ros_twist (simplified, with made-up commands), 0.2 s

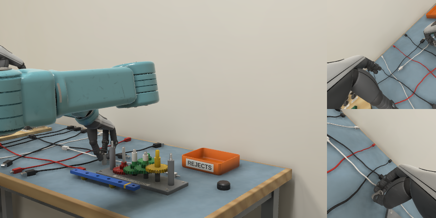R 570 29 29, 7 1 -100, 100 1 7, 5, tips 15 36 124, 24 54 126, 6 57 125. L 459 292 206, 0 0 -100, -100 0 0, 96, tips 15 12 123, 21 -106 124, 4 -106 125. Base. Camera -269 -860 375, 77 61 -17, 62 -78 -1

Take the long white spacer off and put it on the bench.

right_twist: {linear: {x: -0.001, y: 0.002, z: -0.002}, angular: {x: 0.00, y: 0.00, z: 0.04}}
right_gripper: {position: 0.006}
right_thumb: {thumb_x: -0.003, thumb_y: -0.023, thumb_z: 0.003}
right_index: {index_x: 0.002, index_y: 0.017, index_z: 0.003}
right_middle: {middle_x: 0.000, middle_y: 0.017, middle_z: 0.003}
left_twist: {linear: {x: 0.000, y: 0.000, z: 0.000}, angular: {x: 0.00, y: 0.00, z: 0.00}}
left_gripper: {position: 0.096}
left_thumb: {thumb_x: 0.000, thumb_y: 0.000, thumb_z: 0.000}
left_index: {index_x: 0.000, index_y: 0.000, index_z: 0.000}
left_middle: {middle_x: 0.000, middle_y: 0.000, middle_z: 0.000}
cmd_vel: {linear: {x: 0.000, y: 0.000}, angular: {z: 0.00}}
